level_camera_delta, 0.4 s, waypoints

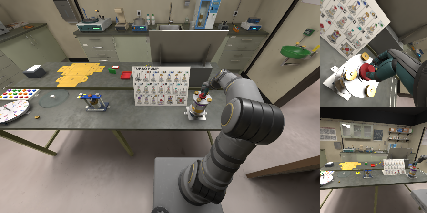R 281 479 510, 0 100 -4, 0 4 100, 16, tips 13 25 104, 17 54 105, 3 53 105. Base. Head 0 50. Camera 687, 0 77 64, 100 0 0

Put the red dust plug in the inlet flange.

R500505498511500500485t501518494i500489496m500496498 B500500500
